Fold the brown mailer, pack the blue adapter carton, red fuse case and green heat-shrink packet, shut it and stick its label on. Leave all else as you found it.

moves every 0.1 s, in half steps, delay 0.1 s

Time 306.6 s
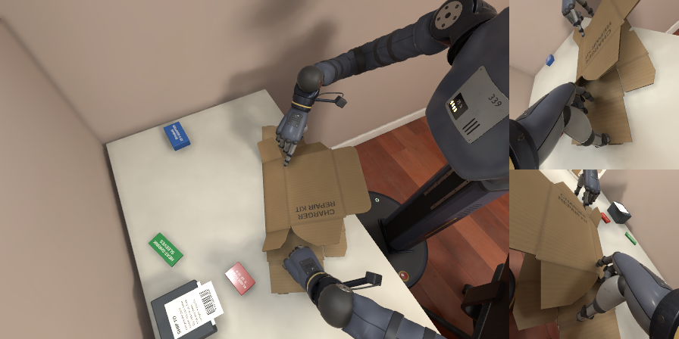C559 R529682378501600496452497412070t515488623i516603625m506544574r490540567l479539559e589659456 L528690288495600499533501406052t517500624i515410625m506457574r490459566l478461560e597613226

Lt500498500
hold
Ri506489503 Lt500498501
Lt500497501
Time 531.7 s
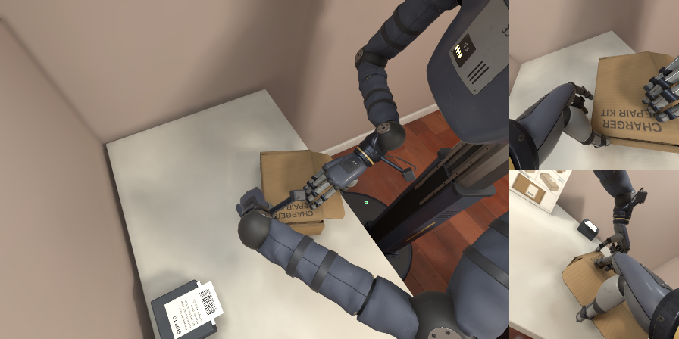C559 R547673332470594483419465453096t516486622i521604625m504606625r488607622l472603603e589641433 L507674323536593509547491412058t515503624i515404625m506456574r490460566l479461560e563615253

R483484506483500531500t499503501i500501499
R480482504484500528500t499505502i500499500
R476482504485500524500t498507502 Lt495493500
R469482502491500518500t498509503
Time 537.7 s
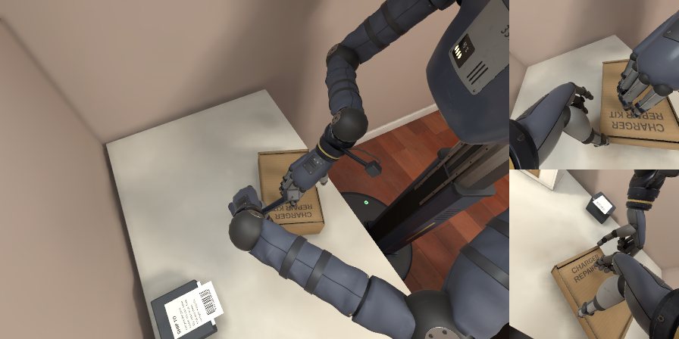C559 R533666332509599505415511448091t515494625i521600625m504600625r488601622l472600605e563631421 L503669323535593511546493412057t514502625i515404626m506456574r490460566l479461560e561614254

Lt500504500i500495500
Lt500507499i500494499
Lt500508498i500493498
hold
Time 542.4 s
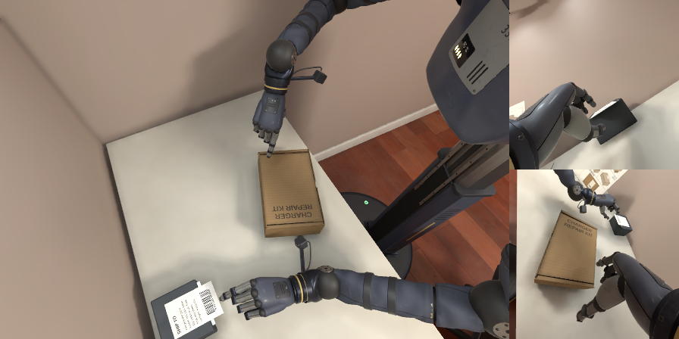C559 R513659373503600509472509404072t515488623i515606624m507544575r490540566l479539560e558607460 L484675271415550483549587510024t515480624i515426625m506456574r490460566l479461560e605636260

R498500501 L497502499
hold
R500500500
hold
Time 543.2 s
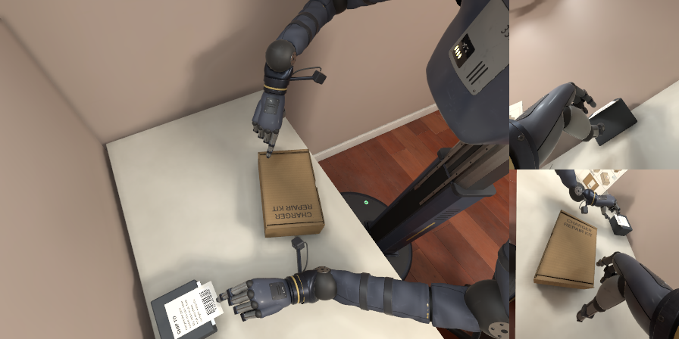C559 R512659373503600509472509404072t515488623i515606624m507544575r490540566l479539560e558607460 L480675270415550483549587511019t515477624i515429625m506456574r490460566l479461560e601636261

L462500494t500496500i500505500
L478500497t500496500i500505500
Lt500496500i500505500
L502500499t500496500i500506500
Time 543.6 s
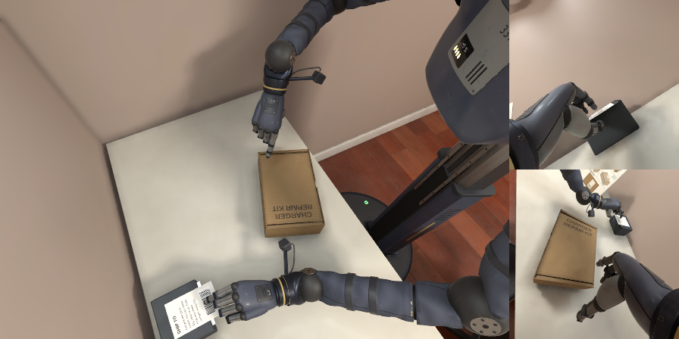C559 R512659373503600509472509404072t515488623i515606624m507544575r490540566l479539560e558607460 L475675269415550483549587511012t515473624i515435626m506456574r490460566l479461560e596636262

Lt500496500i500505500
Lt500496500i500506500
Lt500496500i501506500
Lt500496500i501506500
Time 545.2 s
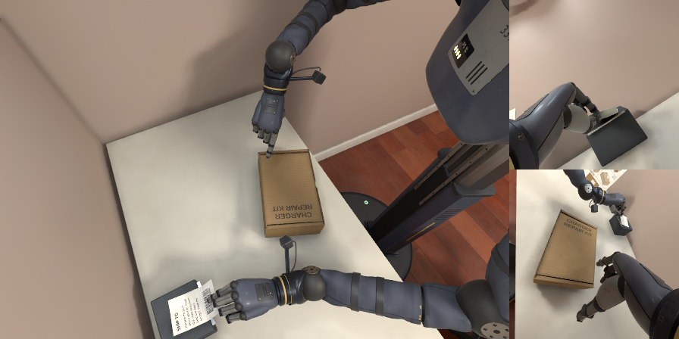C559 R512659373503600509472509404072t515488623i515606624m507544575r490540566l479539560e558607460 L475667269415550482549586511000t515460623i517450625m506456569r490460561l479460556e599636260

L499446498e519502500
L500446500m500500497r500499497l500499498
L504446507
L511452515501502502500m500500497l500499498
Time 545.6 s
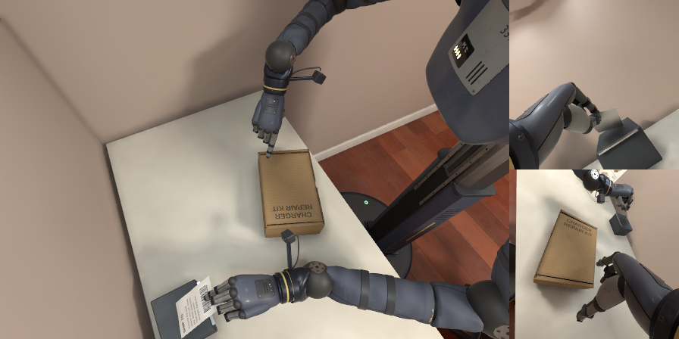C559 R512659373503600509472509404072t515488623i515606624m507544575r490540566l479539560e558607460 L475654269415550482549586511000t515460623i517450625m506456565r491459557l479460553e604636260

L521462531501504502500m500499498r499499499
L532476546500506500500
L542488564500510500500
L550494576501512502500r500498499l500499499
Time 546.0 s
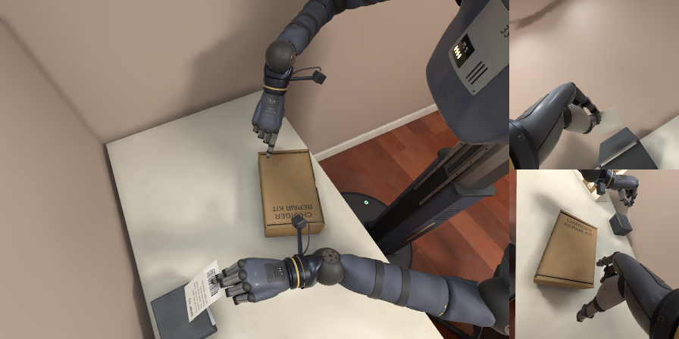C559 R512659373503600509472509404072t515488623i515606624m507544575r490540566l479539560e558607460 L482648279414550487549587508000t515460623i517450625m506455563r490459557l478459552e611637262

L552496582501510502500
L552498582500510500500
L552498580500510500500
L552496580500510500500
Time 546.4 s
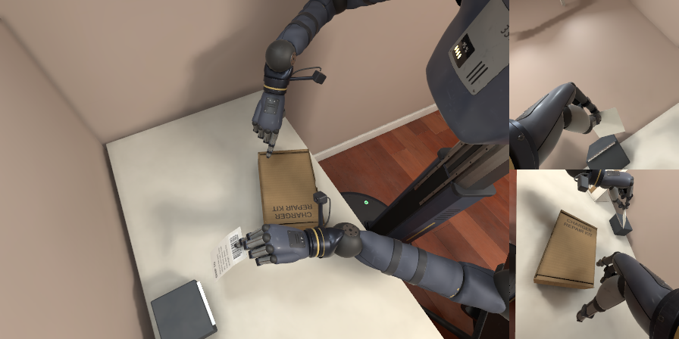C559 R512659373503600509472509404072t515488623i515606624m507544575r490540566l479539560e558607460 L494648297414550493550587505000t515460623i517450625m506455563r490457556l478458551e619639266

L552494580500510500500
L552494580500508500500
L552496580500508500500
L552498580500510500500
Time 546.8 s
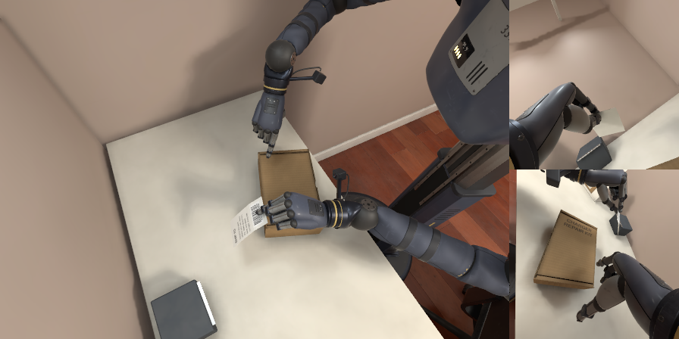C559 R512659373503600509472509404072t515488623i515606624m507544575r490540566l479539560e558607460 L505647315413550499550587502000t515460623i517450625m506455563r490457556l478458551e627640272

L554500579501512502500
L553506577501514502500
L554510575500514500500
L555512577500516500500
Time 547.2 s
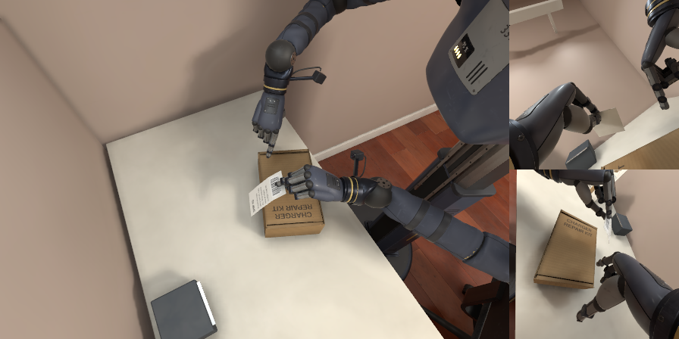C559 R512659373503600509472509404072t515488623i515606624m507544575r490540566l479539560e558607460 L517648333413550507549587497000t515460623i517450625m506455563r490457556l478458551e632639276

L555512577500518500500
L550512570500518500500
L531510542
L509504514500504500500
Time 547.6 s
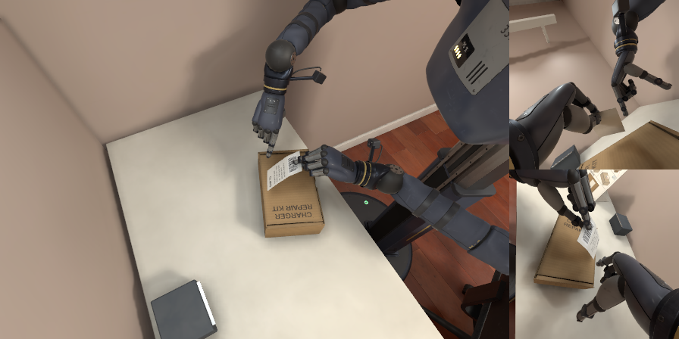C559 R512659373503600509472509404072t515488623i515606624m507544575r490540566l479539560e558607460 L527650347415549516549587491000t515460623i517450625m506455563r490457556l478458551e633639277

hold
hold
R503500497 L509518501500504500500
R507500496 L518536504500506500500
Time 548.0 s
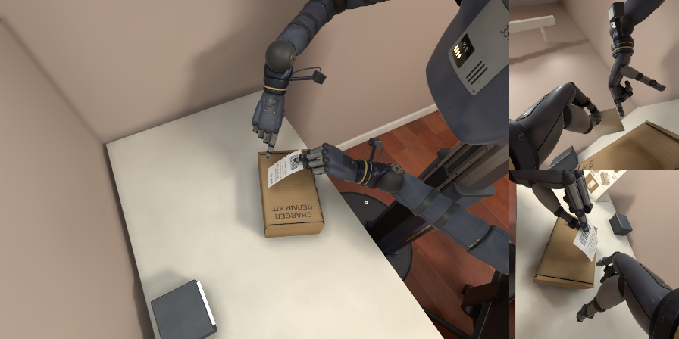C559 R512659373503600509472509404072t515488623i515606624m507544575r490540566l479539560e558607460 L528652348415550518549587491000t515460623i517450625m506455563r490457556l478458551e632639275

R508500493 L520542502500506500500
R505502490 L519542500
R507508477 L520542498500502500500
R511514463 L520542496
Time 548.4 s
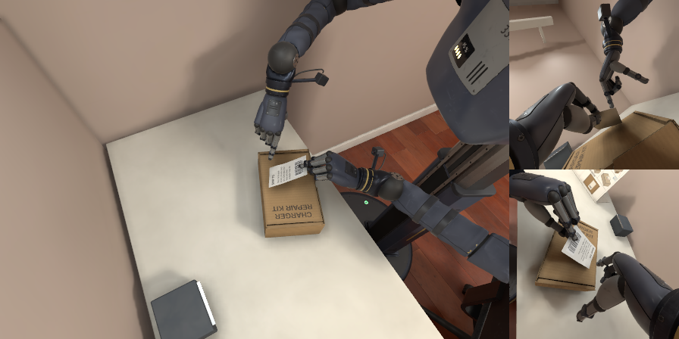C559 R514659371503600509472509404072t515488623i515606624m507544575r490540566l479539560e558607459 L532660348415549520548587489000t515460623i517450625m506455563r490457556l478458551e631639272

R511522458 L518544496
R510528461 L516542497
R510536473 L510526499
R508544485 Lt502489496
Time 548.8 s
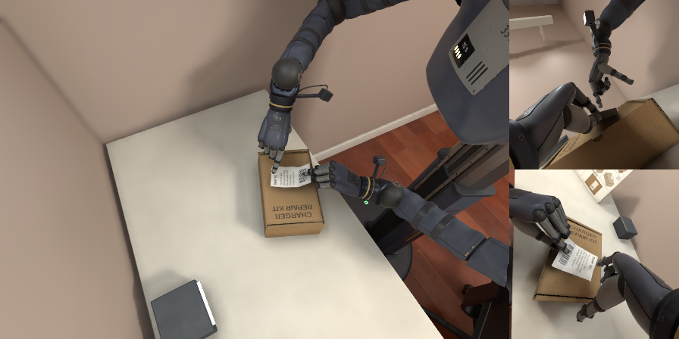C559 R516666362503600509472509404072t515488623i515606624m507544575r490540566l479539560e556613452 L536669347415549520548587489000t515460623i517450625m506455563r490457556l478458551e629639271

R504542494
R502536499
R500520500
R501514502
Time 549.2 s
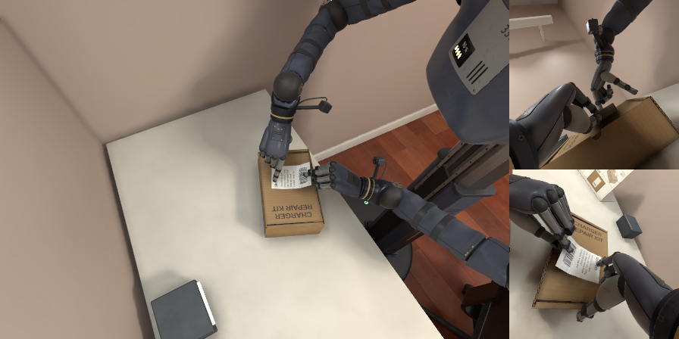C559 R517672361502600507472507404072t515488623i515606624m507544575r490540566l479539560e558615451 L536669347415549520548587489000t516461623i517450625m506455563r490457556l478458551e629639271

Ri501500500
hold
Lt502491497i502510496
Lt500497499i500503499
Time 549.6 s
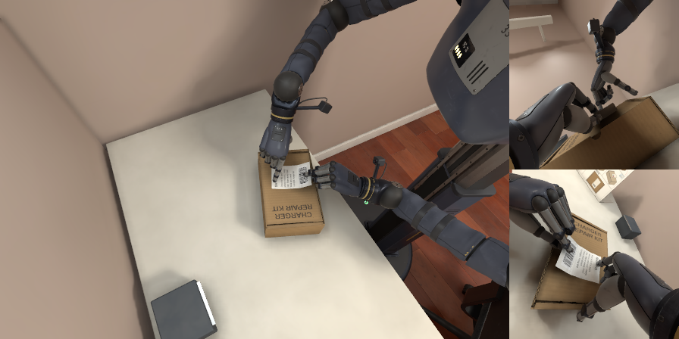C559 R517672361502600506472506404071t515488623i515604624m507544575r490540566l479539560e558615451 L536669347415549520548587489000t516461623i517450625m506455563r490457556l478458551e629639271

Lt500501500i500499500
Lt500502500i500498500
Ri501502500 Lt500503500i500497500
Lt500504500i499496500
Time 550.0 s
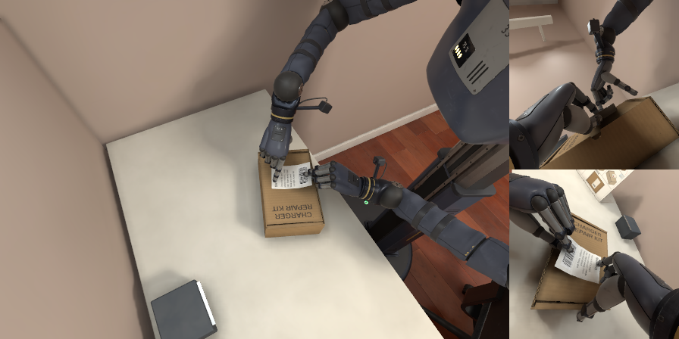C559 R517672361502600506472506404071t515488623i515605624m507544575r490540566l479539560e558615451 L536669347415549520548587489000t516463624i517448625m506455563r490457556l478458551e629639271

Ri501502499 Lt499510500i498489500m500500502r500502504l500502504
Lt499511500m500501507r500501504l500501503
Lt499510500i499492500m500501505r500502507l501502506
Lt499507500r500501504l500500503
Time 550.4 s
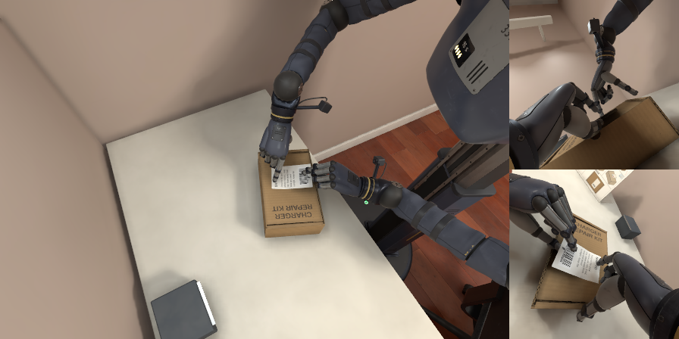C559 R517672361502600506472506404072t515488623i516607623m507544575r490540566l479539560e558615451 L536669347415549520548587489010t515472624i515439625m506456568r490458559l478460554e629639271

Ri500499501 Lt499506501m500501504r500500503l500500503
Lr500500502l500500502
L503502497r500500502
L515504495m500500502r500500502
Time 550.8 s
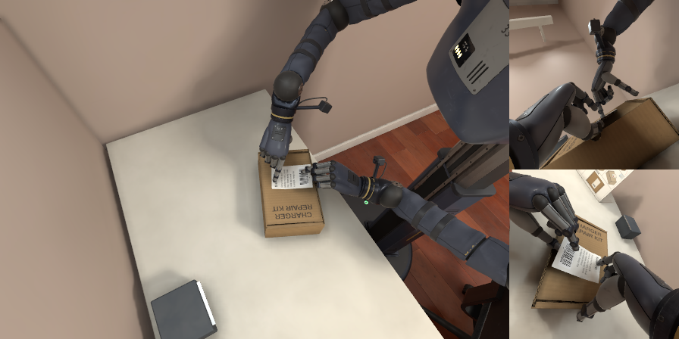C559 R517672361502600506472506404072t515488623i515606623m507544575r490540566l479539560e558615451 L536669347415549520548587489013t515475624i515436625m506457572r490459564l478460558e629639271

L531504492m500499502r500500502l501500501e522490491
L542502492t500503500e528486489
Ri498497501 L544500494t501503501e525486487
L540500493l500501501e523488486
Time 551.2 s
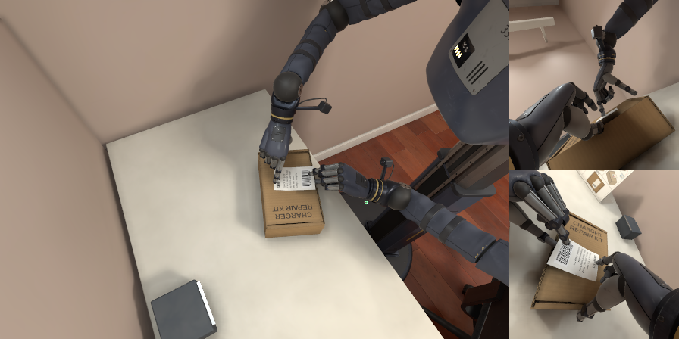C559 R517672361502600506472507404073t515488623i516608623m507544575r490540566l479539560e558615451 L543669346415549520548587489016t514477624i515436625m507457574r490459566l479460559e634636269

Ri499496501 L534498493t501496500
Ri500495502 L518500496t501493499
hold
Ri499494502
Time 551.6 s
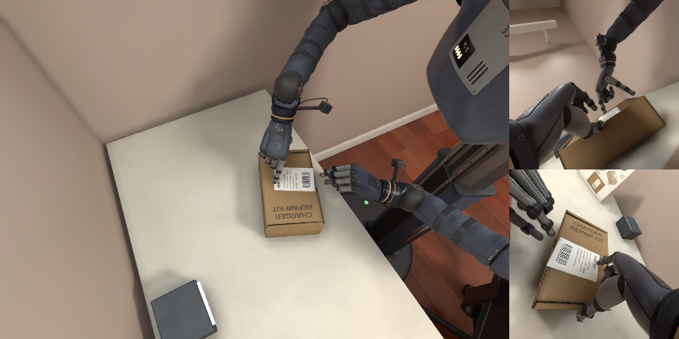C559 R517672361502600506472507404073t515488623i515608623m507544575r490540566l479539560e558615451 L548669345415549520548587489010t515472624i515436625m507457574r490459566l479461560e636635267

L498500501
Ri499494502
Ri499493502
R499502504i500493502 L501490489t500510500i500490500
R499488504 L505474471t500518500i500482500
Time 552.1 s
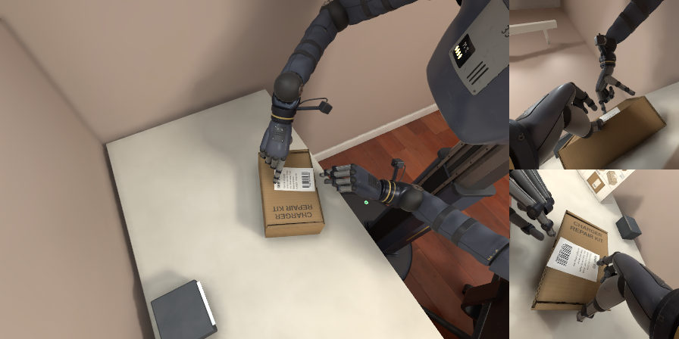C559 R517672361502600506472507404072t515488623i515607623m507544575r490540566l479539560e558615451 L548668345415549520548587489010t515471624i515436625m507456574r490459566l479461560e636634266

R513484502i500494502 L507462458t500525500i500475500
R535488497i500498501 L510458454t500525500i500474500
R539504498i500503499 L511458456t500525499i500476498
R521518499i500504499 L511458456
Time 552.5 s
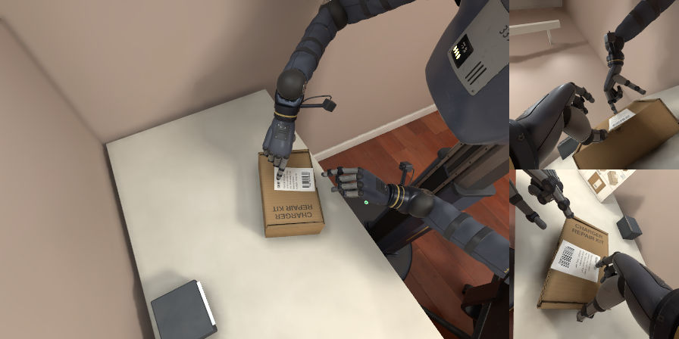C559 R522670361503600508472509404070t515488623i515601625m507544575r490540566l479539560e560616452 L550660336416550520548587489055t515500625i515404626m506456574r490459566l479461560e639627256

R504520501i500504499 L509460457
L506460456
R500504500i500505499 L506460456
R501490497 L508460453
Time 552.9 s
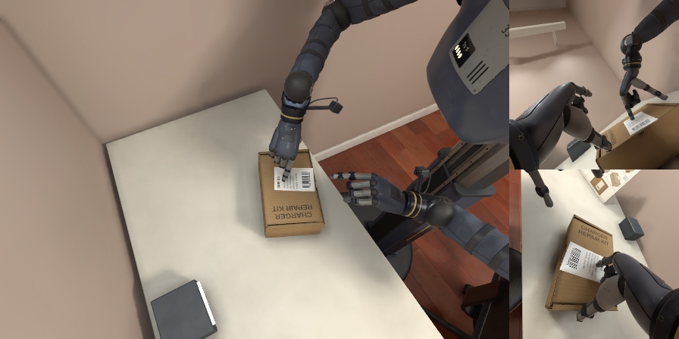C559 R523672361502600507472508404070t515488623i515603624m507544575r490540566l479539560e561616453 L552651326416550521548587489072t515512623i515394624m506456574r490459566l479461560e640618246

R515484499i500503499 L505468465e504462467
R537490503 L503484484e504482488
R544504505i501500500 Le504496499
R525518504
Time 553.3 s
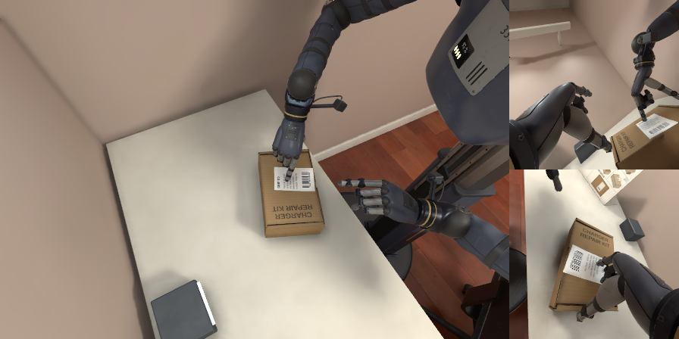C559 R528670361503600508472509404072t515488623i515607623m507544575r490540566l479539560e563617454 L553646320416550521548587489072t515512623i515394624m506456574r490459566l479461560e640613241

R506520500i500499500
L497502499
R500500500
R503488501i500501500
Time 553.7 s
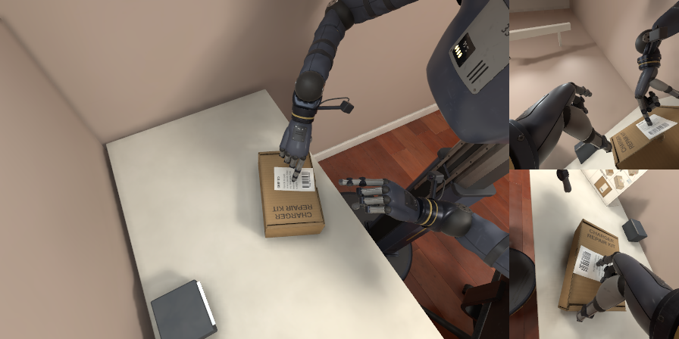C559 R530672361502600508472508404071t515488623i515605624m507544575r490540566l479539560e564617455 L553646320415549520548587489072t515512623i515394624m506456574r490459566l479461560e641613242

R515482501
R537488503
R541504503
R523518501
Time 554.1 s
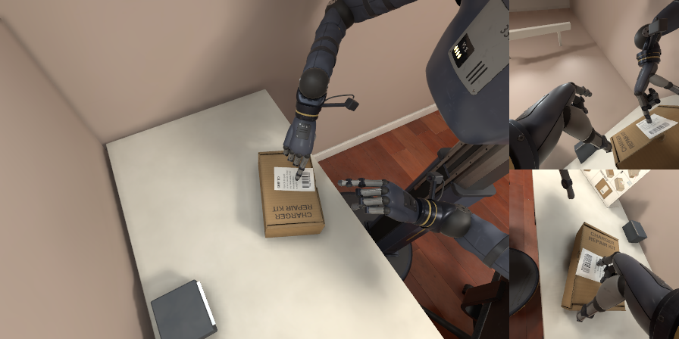C559 R536670362503600508472509404072t515488623i515606624m507544575r490540566l479539560e566617456 L553646320415549520548587489072t515512623i515394624m506456574r490459566l479461560e641613242

R506520500
R500512500
R499490504
R497460509502502499500
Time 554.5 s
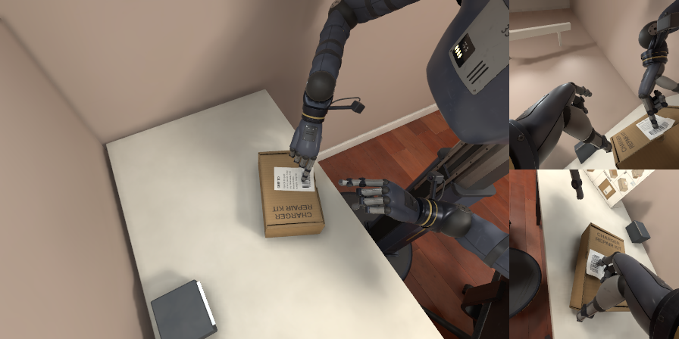C559 R537672362503600508472508404072t515488623i515606624m507544575r490540566l479539560e567618457 L553646320415549520548587489072t515512623i515394624m506456574r490459566l479461560e641613242

R494438521500504500500
R496430537498506501500e499462540
R494430552496508501500e507452554
R494430565496512499500
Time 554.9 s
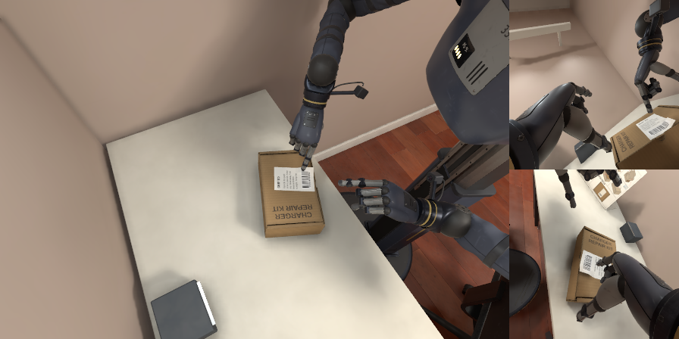C559 R536659368502600507468508405072t515488623i515606624m507544575r490540566l479539560e567610465 L553646320415549520548587489072t515512623i515394624m506456574r490459566l479461560e641613242

R495448554497510499500
R497476524
R499494503500500500500
hold
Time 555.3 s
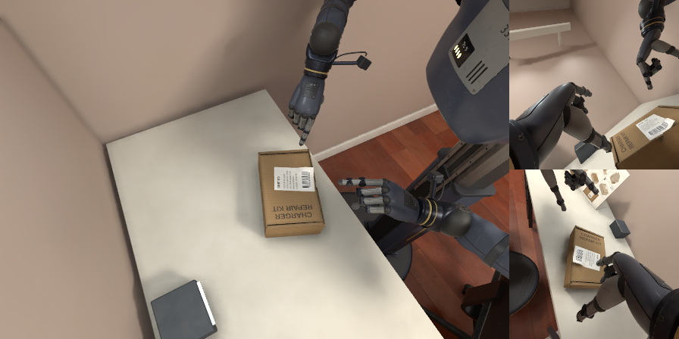C559 R536650377503600505463506407072t515488623i515606624m507544575r490540566l479539560e570605471 L553646320415549520548587489072t515512623i515394624m506456574r490459566l479461560e641613242

hold
hold
hold
hold
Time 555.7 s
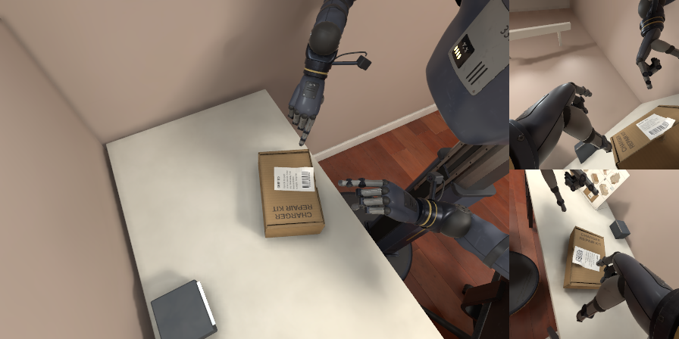C559 R536650376503600505464506407072t515488623i515606624m507544575r490540566l479539560e569605471 L553646320415549520548587489072t515512623i515394624m506456574r490459566l479461560e641613242

hold
hold
hold
hold
